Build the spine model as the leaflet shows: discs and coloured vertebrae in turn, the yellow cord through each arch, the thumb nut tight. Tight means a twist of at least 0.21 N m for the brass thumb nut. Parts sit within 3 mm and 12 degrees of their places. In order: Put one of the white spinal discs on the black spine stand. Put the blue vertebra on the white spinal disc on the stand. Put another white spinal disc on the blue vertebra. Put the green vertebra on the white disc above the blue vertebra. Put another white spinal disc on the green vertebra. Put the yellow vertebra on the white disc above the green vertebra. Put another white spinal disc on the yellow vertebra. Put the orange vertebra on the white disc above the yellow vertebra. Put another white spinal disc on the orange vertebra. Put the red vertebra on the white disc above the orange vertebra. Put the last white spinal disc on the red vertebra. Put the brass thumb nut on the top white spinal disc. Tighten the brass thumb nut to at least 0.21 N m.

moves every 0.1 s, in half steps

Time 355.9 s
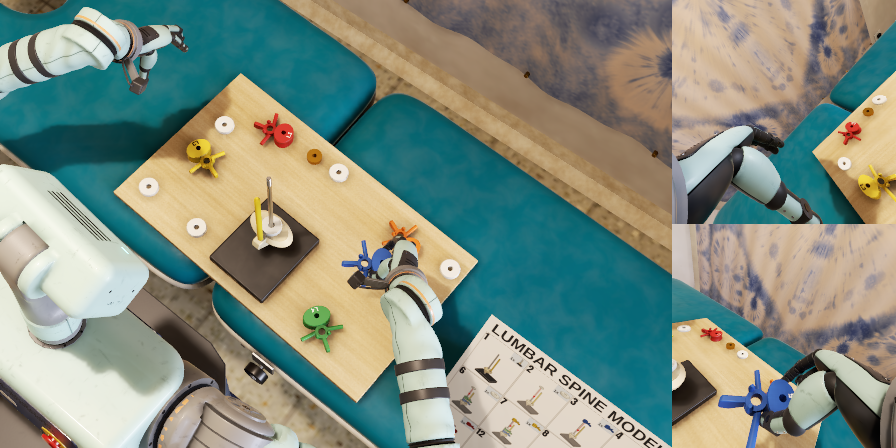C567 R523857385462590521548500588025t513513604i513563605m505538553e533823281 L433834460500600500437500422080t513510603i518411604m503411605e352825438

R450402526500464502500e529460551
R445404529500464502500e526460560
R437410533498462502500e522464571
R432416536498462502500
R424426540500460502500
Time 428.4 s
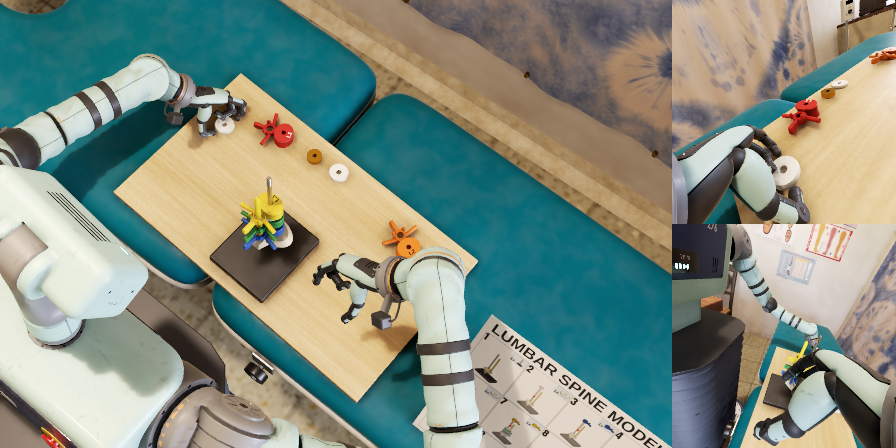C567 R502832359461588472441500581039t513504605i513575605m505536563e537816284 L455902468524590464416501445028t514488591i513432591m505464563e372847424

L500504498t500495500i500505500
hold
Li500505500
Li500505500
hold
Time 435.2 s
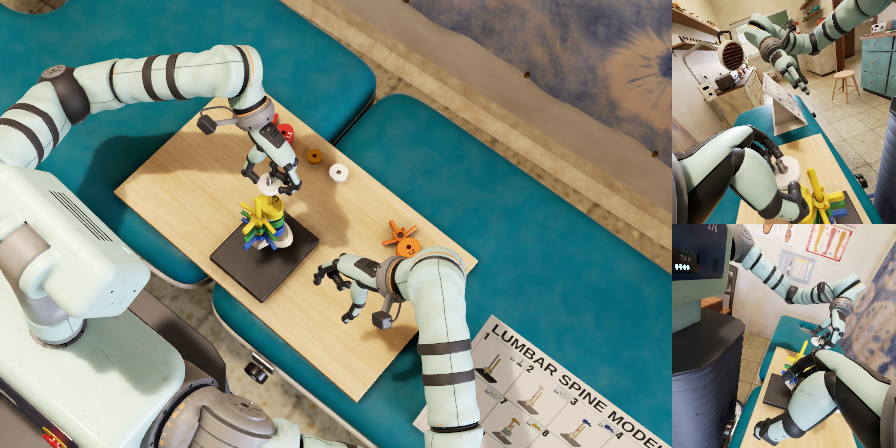C567 R503832359461588472441500581039t513504605i513575605m505536563e537816284 L478839406482590461410500543020t515484591i514440592m505464558e397823439

L498542500500500500500
L496550501
L498554500e496536478
L498544498e498530480
L498528498e499518486
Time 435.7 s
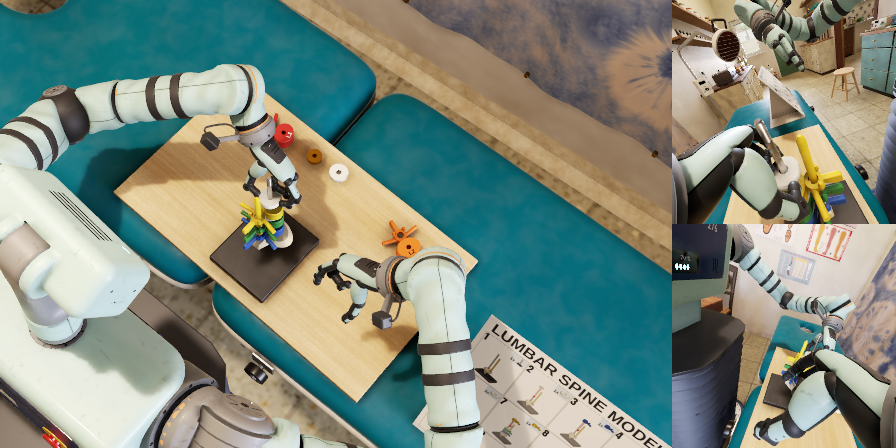C567 R503832359461588472441500581039t513504605i513575605m505536563e537816284 L478852406482590461410500543020t515484591i514440592m505464558e395831434

L498518498
L496512501
L498508500
L498506500
L498504498
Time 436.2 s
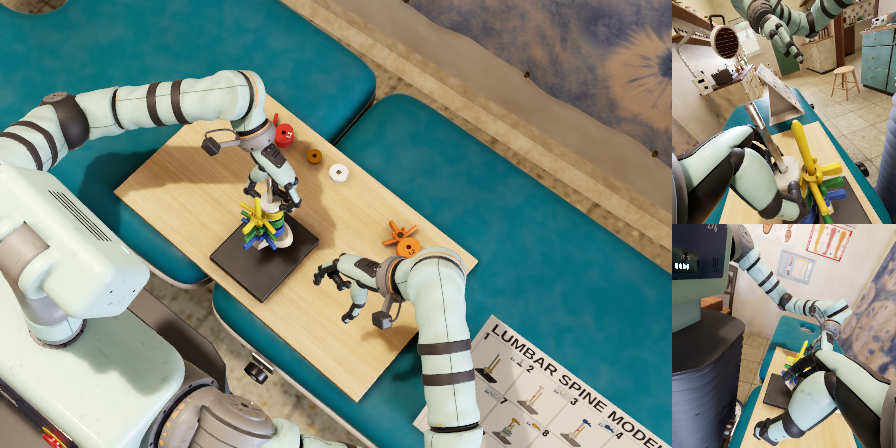C567 R503832359461588472441500581039t513504605i513575605m505536563e537816284 L478856407482590461410500543020t515484591i514440592m505464558e395834433

L498500498
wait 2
Lt499500500i500501500
Lt499500500i500501500
Lt500501500i500499500
Lt500502500i500498500
Lt500503500i500497500
Lt499503500i500497500
Lt498505500i499496500
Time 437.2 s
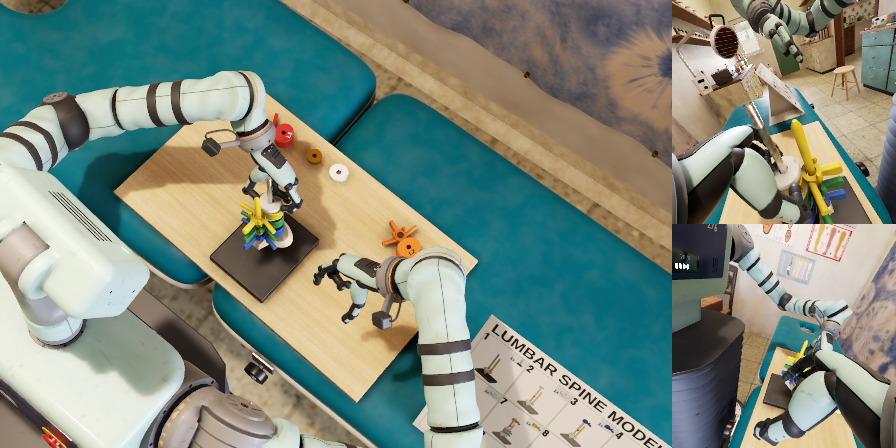C567 R503832359461588472441500581039t513504605i513575605m505536563e537816284 L478856406482590461410500543024t515487591i514437591m505464558e395834433

Li499496500
Lt498504500
Lt500501500m500500501
L499494504t500501500i500497500m500500503
L502488512t500499500
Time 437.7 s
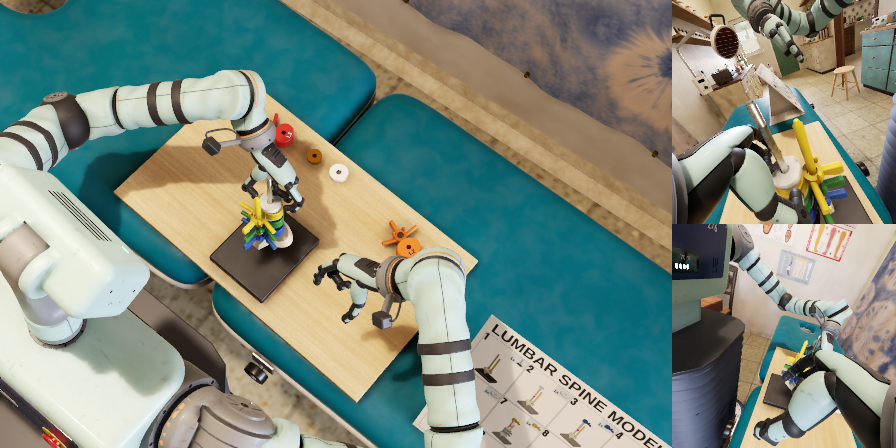C567 R503832359461588472441500581039t513504605i513575605m505536563e537816284 L478856407482590461410500543030t514491591i513432591m505464559e395834433

L509480525m500500503
L516474540m500500502
L519472543
L516474538
L509480525
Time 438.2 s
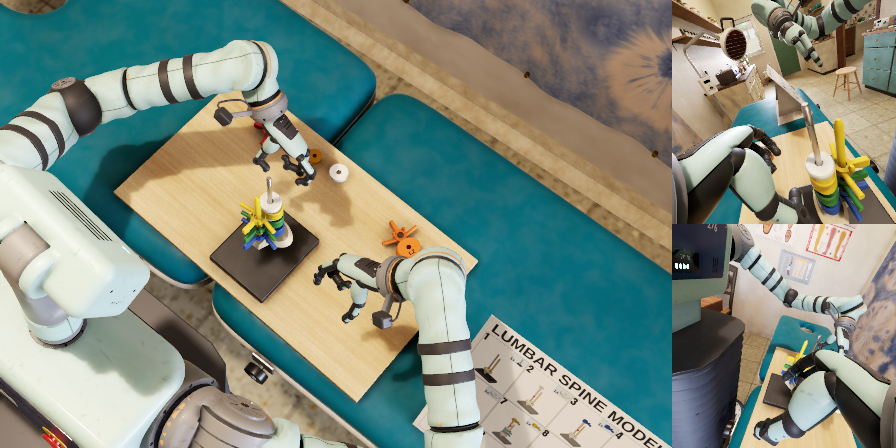C567 R503832359461588472441500581039t513504605i513575605m505536563e537816284 L483850417482590461410500543030t513490591i513431591m505464562e400827436

hold
L498496500
Lm500500501
hold
R502500502500504500500i500499500 L493496504
R507504505500510500500t500509500i500491500m500500499 L484494511
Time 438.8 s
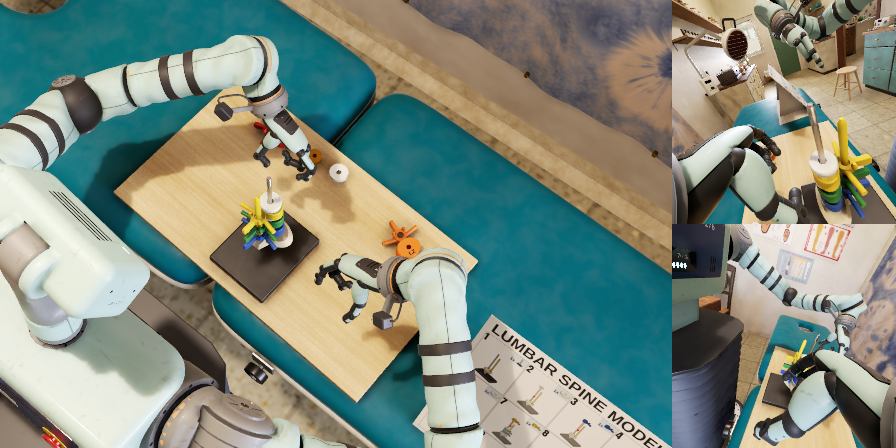C567 R503833359461588473443500582039t513504605i513574605m505536563e537816284 L483849418482590461410500543030t513490591i513431591m505464563e400826436

R514510507500522498500t500501500i500498500m500501500 L470492522
R523520514500536498500t500508500i500492500m500500499 L454492536
R529532523502550498500t500498500i500503500m500500501 L438492549
R533542530502560498500e476538472 L428494559
R533550534502564498500e473544475 L421500565
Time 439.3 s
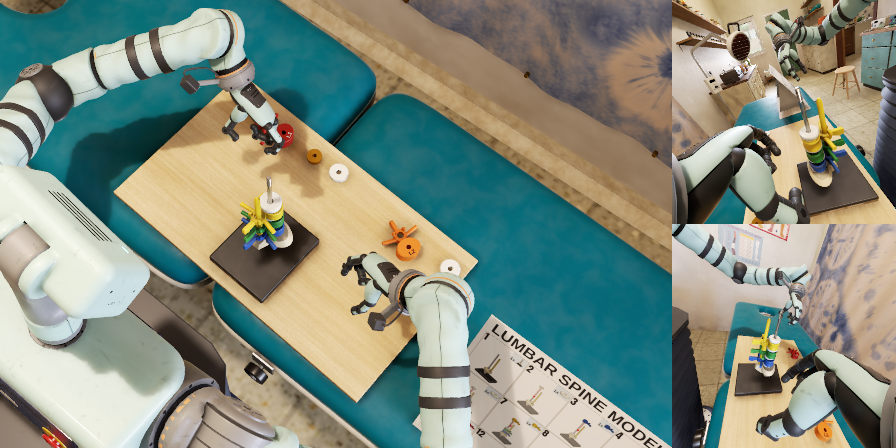C567 R511842366454588492483500599034t513507605i513572606m505537563e533821277 L468848431482590461410501543030t513490591i513431591m505464563e389825440

R531556541501566496500e471546486 L420508567
R529560545501566496500e469552498 L420514567
R528566549501566496500e467558511 L421520565
R529572553501564496500e464564524 L423526562
R532572557501562496500e458568537 L425532564
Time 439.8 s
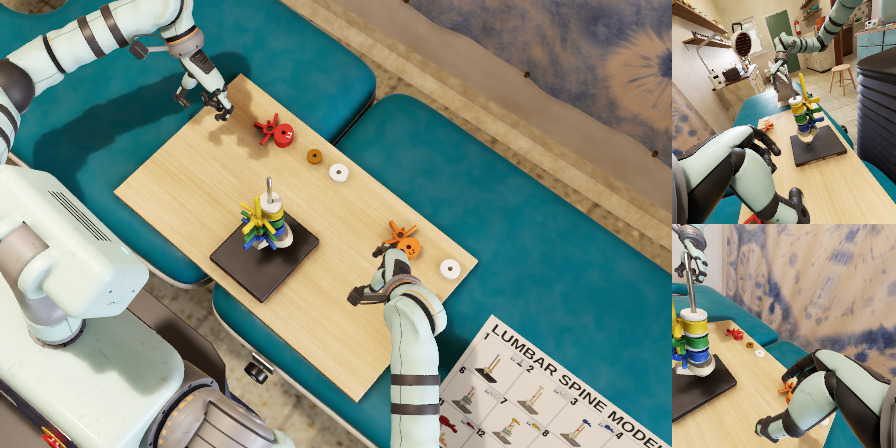C567 R520860381459589519542501591036t513506605i513572606m505537563e525836278 L446854450483590461410501543030t513490591i513431591m505464563e373824442

R534572556500558498500e455568548 L430534559
R538572558500554498500 L438532549
R544570556501548496500 L454526536
R548568556501544496500 L470516522
R549560551499540496500 L484508511
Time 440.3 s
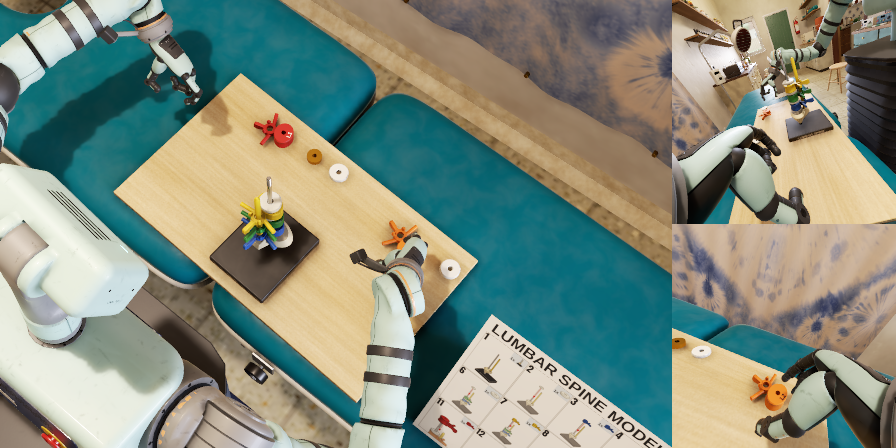C567 R533880397472590534578501562036t513506605i513572606m505537563e513851293 L434861460482590461410501543030t513490591i513431591m505464563e367824442

R545550542499534496500
R537538531499526496500
R527524521500516498500 L499496496
R515510511500510498500
R505500503
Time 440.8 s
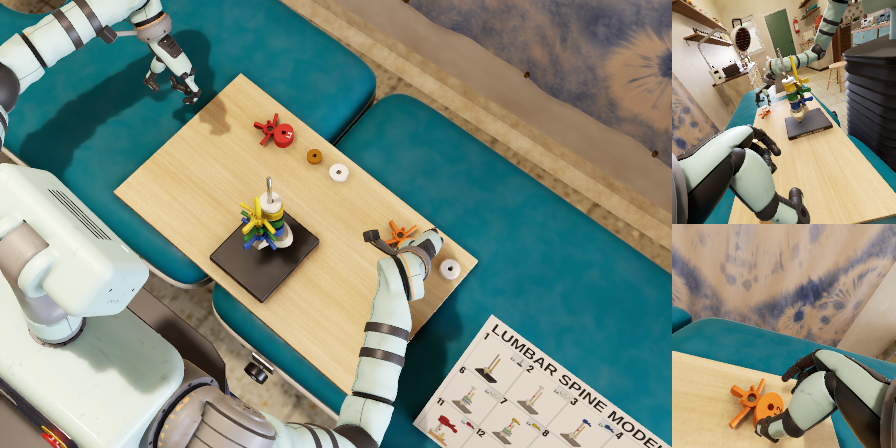C567 R541888404479590538588500548036t513506605i513572606m505537563e509854304 L433862461482590461410501543030t513490591i513431591m505464563e367824442

R500498500
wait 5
L502496498
hold
hold
hold
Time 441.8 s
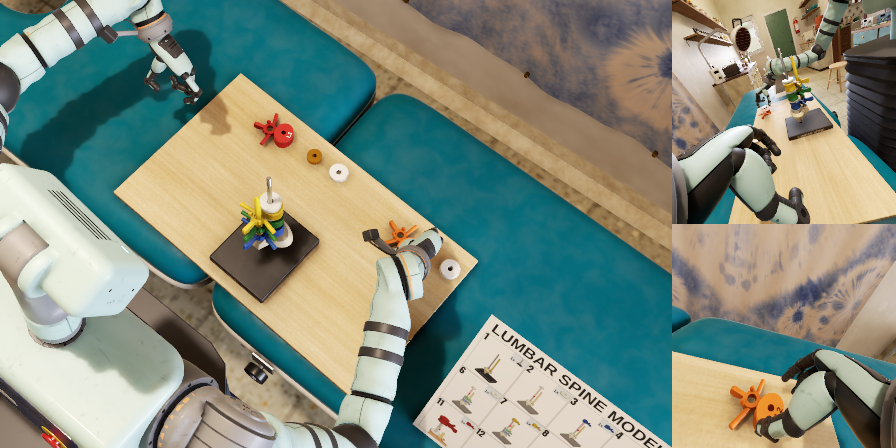C567 R541889404480590538588500548036t513506605i513572606m505537563e508854304 L434862461482590461410501543030t513490591i513431591m505464563e367824442

R500508498
R498520498
R498526498
R498526498t500502500i500498500
R498522498m500500499
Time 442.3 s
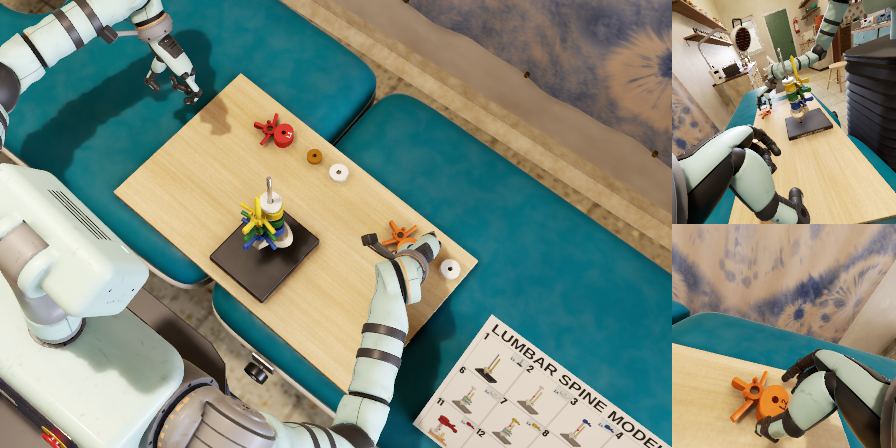C567 R541894404480590538588500548036t513506605i513572606m505537563e507855304 L434862461482590461410501543030t513490591i513431591m505464563e367824442

R500514498502500500500t500507500i500494500m500500498
R500508498t500499500i500501500m500500499
Rt500504500i500496500
Rt500499500i500501500m500500501
R500498498t500501500i500498500
Rt500504500i500495500
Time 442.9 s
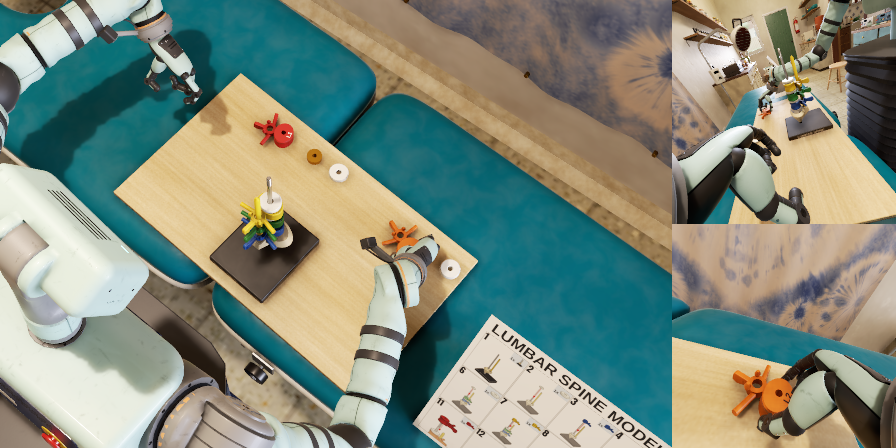C567 R541897404480590538588500548030t513510605i513568606m505537562e506855305 L434862461482590461410501543030t513490591i513431591m505464563e367824442

Ri500495500
Rt500504500i500495500
Rt500502500i500498500
Rt500506499i500494499m500500498
Rt500510498i501490498m500500497
Rt500511498i501489498
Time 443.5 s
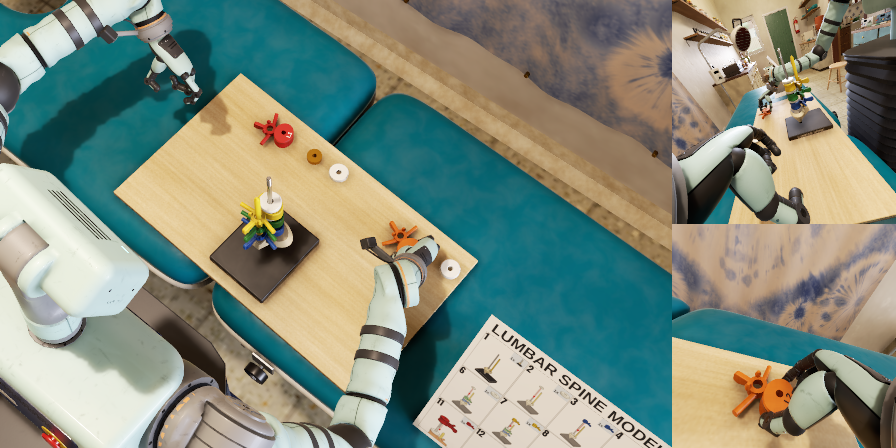C567 R541897404480590538588500548026t513512604i513564605m505537560e506855305 L434862461482590461410501543030t513490591i513431591m505464563e367824442

Rt500512498i501488498m500500497
Rm500500497
hold
Rm500500497
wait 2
R500494498t501512499m500500498
R500490498
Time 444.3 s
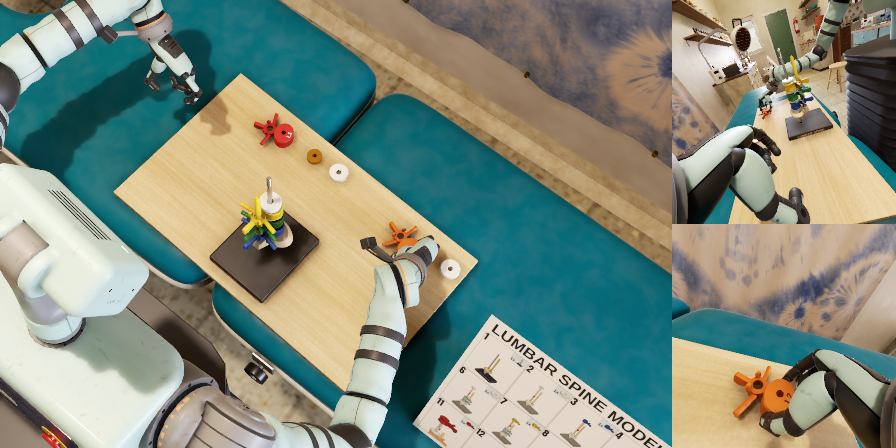C567 R541897404480590538588500548025t512513604i513564605m505537555e506855305 L434862461482590461410501543030t513490591i513431591m505464563e367824442

R500478498
R498462498500496500500m500501498
R494440499500486500500
R490418500500476500500
R482404500500466500500
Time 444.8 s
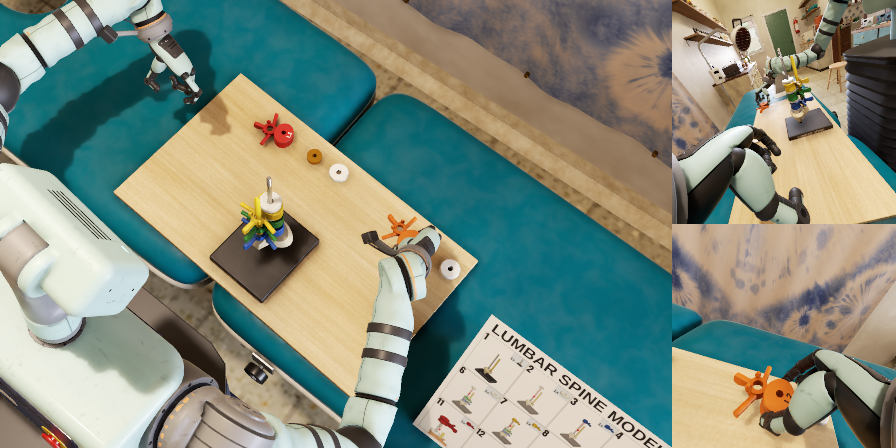C567 R540884404476590536583499556025t512513605i513564605m505538553e511852303 L434862461482590461410501543030t513490591i513431591m505464563e367824442

R476396501500456502500
R470392502500448502500
R464392501500446502500
R456394503500444502500
R450396504500444502500
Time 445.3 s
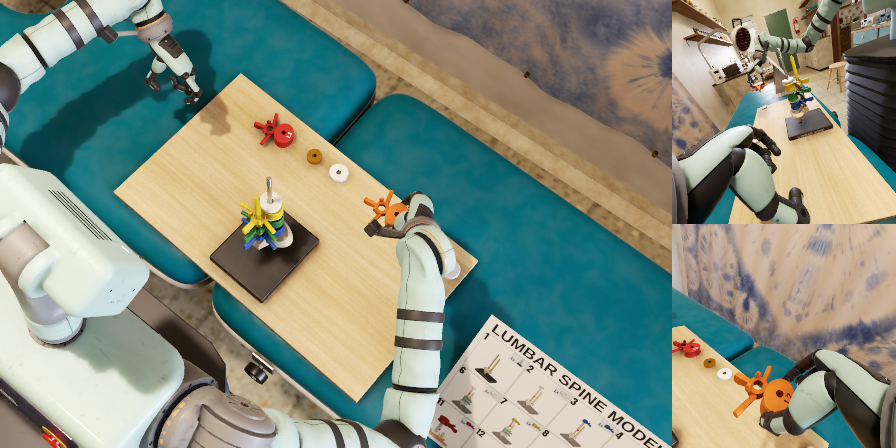C567 R530857405462590522549499587025t512513605i512564605m505538552e526838304 L434862461482590461410501543030t513490591i513431591m505464563e367824442

R444402505500442502500
R438406506501440504500
R430410506501440504500
R424416507500438502500
R416426509498436502500
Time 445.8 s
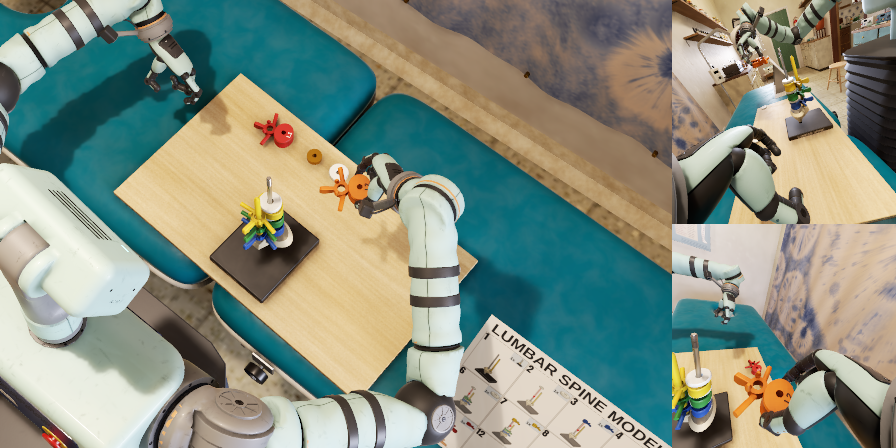C567 R512833406456590498495499600025t512513605i512564605m505538552e534823316 L434862461482590461410501543030t513490591i513431591m505464563e367824442

R408436508498434502500
R400448508498434502500e480468586
R398460508499434504500
R404476507500440502500
R418492506500452502500
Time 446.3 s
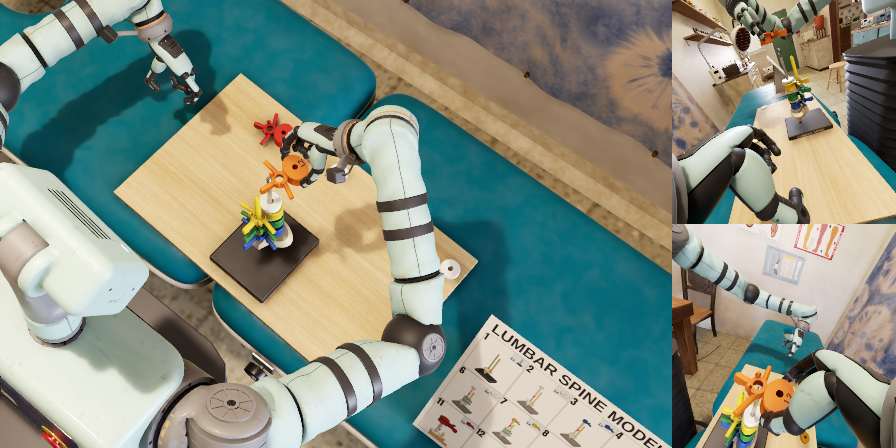C567 R486821408464589472439500579025t512513605i512564605m505538552e529814338 L434862461482590461410501543030t513490591i513431591m505464563e367824442

R444506503498468502500
R469512500500482502500 L501496496
R487512496500492500500
R497508496500498500500
hold
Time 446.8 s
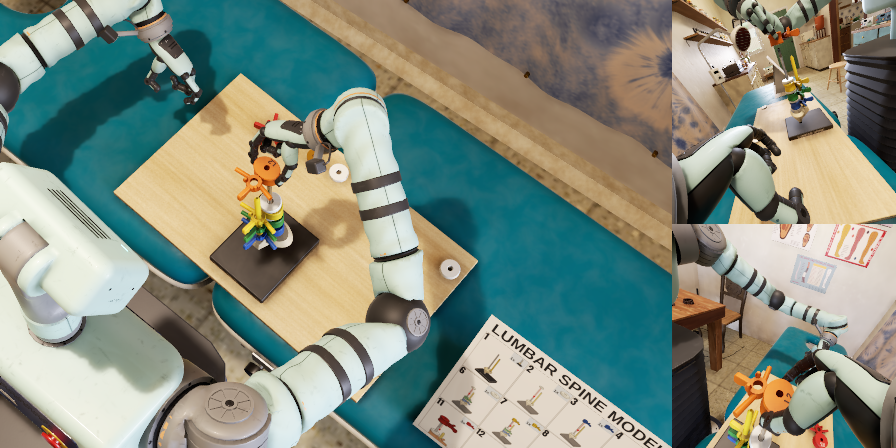C567 R478824408469588466426500568025t512513605i512564605m505538552e524815344 L434862461482590461410501543030t513490591i513431591m505464563e367824442

R499498496
R499498496
hold
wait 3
R501496496
hold
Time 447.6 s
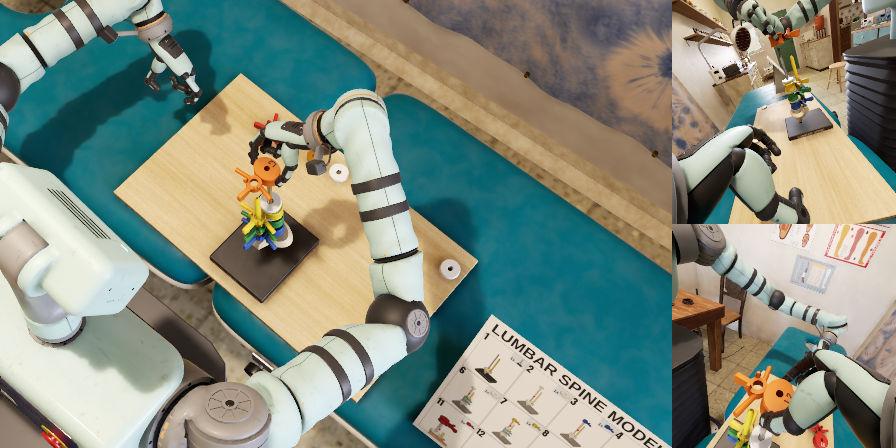C567 R478824408468588466427500568025t512513605i512564605m505538552e524815343 L434862461482590461410501543030t513490591i513431591m505464563e367824442

hold
hold
R503498495500498500500
R503500495498496500500
R503500495
R501500496500498500500
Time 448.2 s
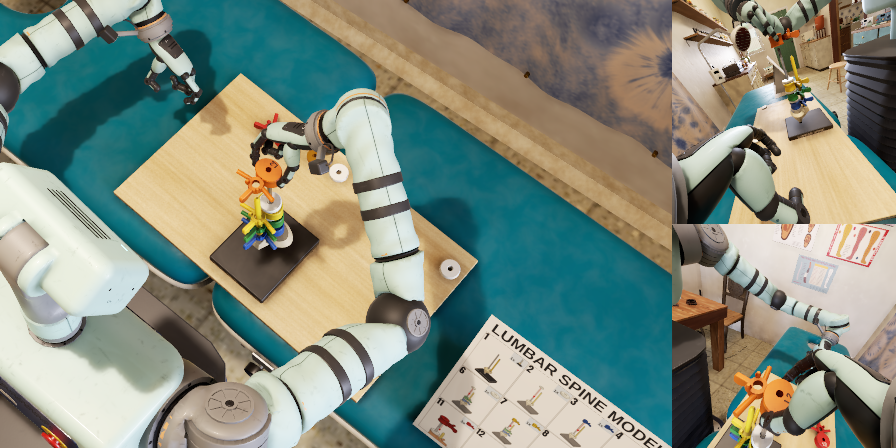C567 R478825408469588464425500567025t512513605i512564605m505538552e524814344 L434862461482590461410501543030t513490591i513431591m505464563e367824442

R499502496
R499504496
R499504496
R500504498
R502504498
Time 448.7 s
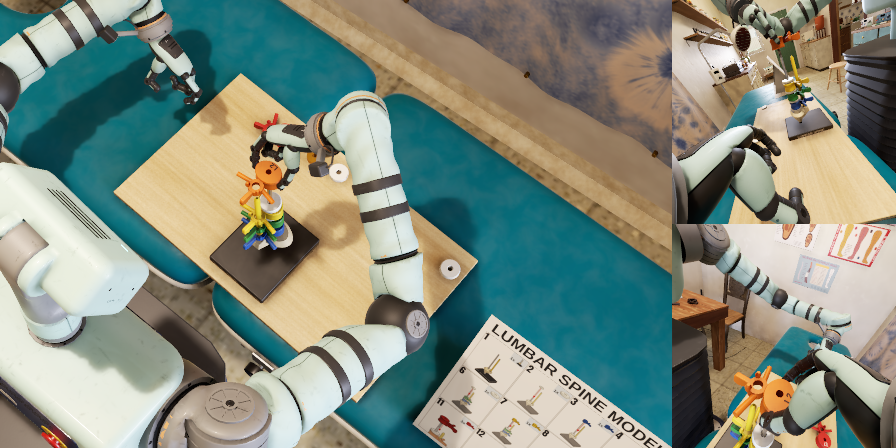C567 R478826408469588464425500566025t512513605i512564605m505538552e524816343 L434862461482590461410501543030t513490591i513431591m505464563e367824442

R501506496
R499510496
R499512496
R502518498
R502524498
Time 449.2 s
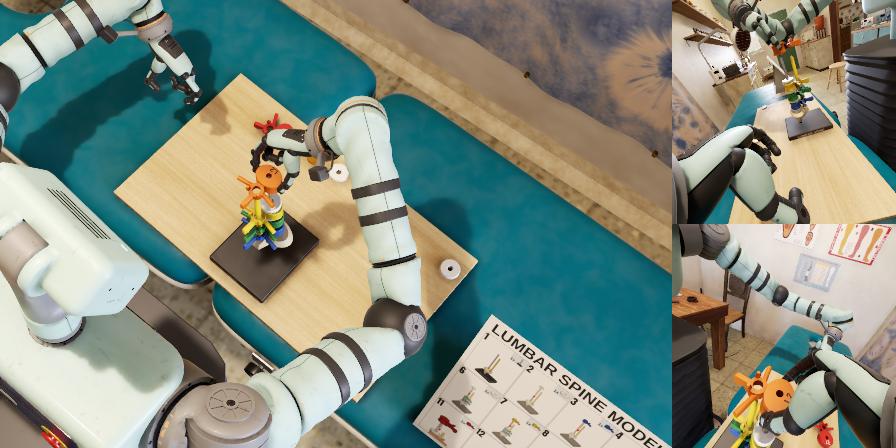C567 R478830408469588464425500566025t512513605i512564605m505538552e523818342 L434862461482590461410501543030t513490591i513431591m505464563e367824442

R499522496
R499516496
R502512498
R502510498
R499510496e492514502
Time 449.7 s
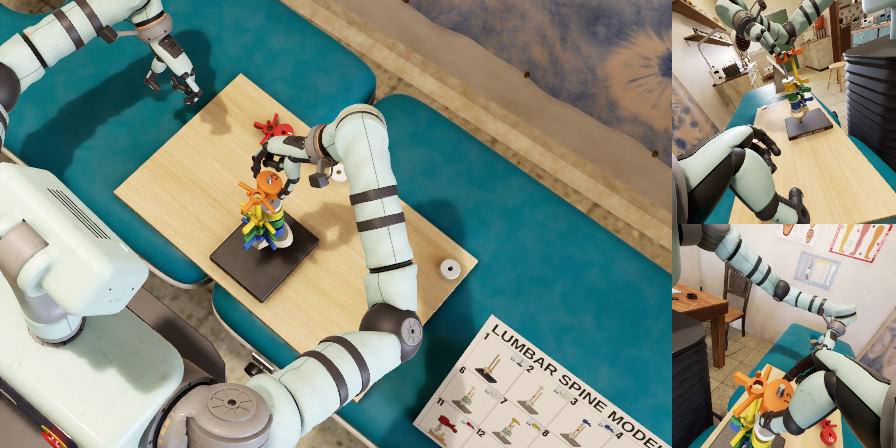C567 R478836408469588464425500566025t513513605i512564605m505538552e522821342 L434862461482590461410501543030t513490591i513431591m505464563e367824442

R499512496
R501516496
R501522496
R499530496
R499532496
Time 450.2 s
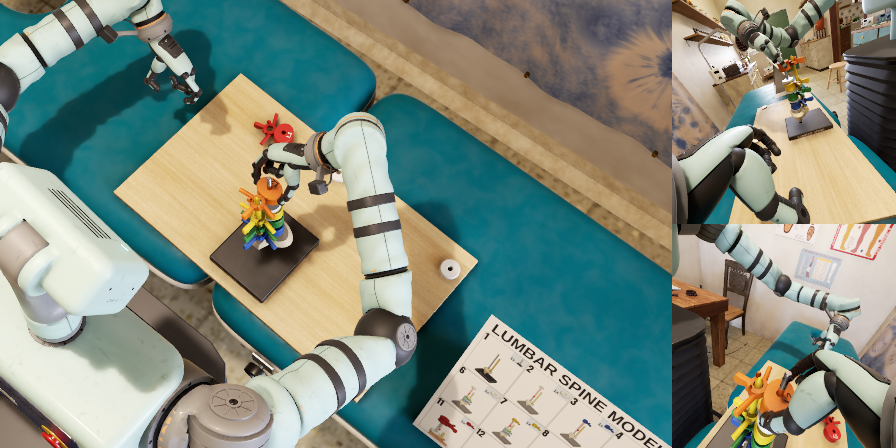C567 R478842408469588464425500566025t513513605i512564605m505538552e521826341 L434862461482590461410501543030t513490591i513431591m505464563e367824442

R502524498
R502516498
R501510496
R501508496
R500506498
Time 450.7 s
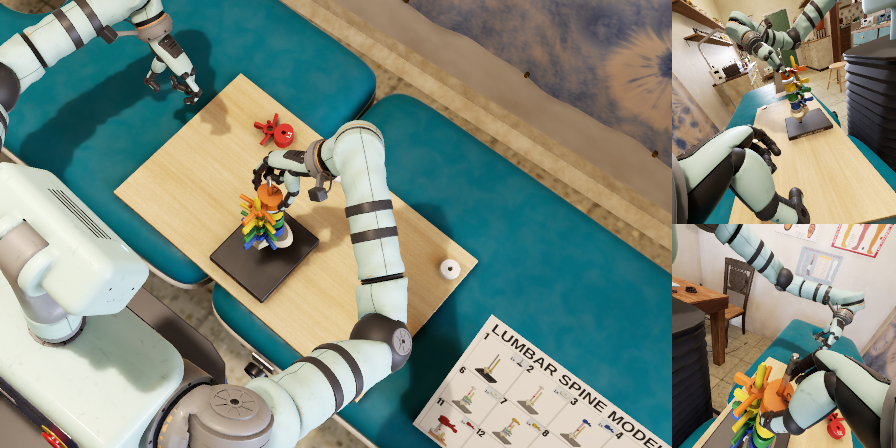C567 R478847408469588464425500566025t513513605i512565605m505538552e519828340 L434862461482590461410501543030t513490591i513431591m505464563e367824442

R499504496
R501500496
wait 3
Rt501508499i501491499
Rt500503500i500497500
Rt500499500i500501500
Rt500499500i500501500
Rt500498500i500501500
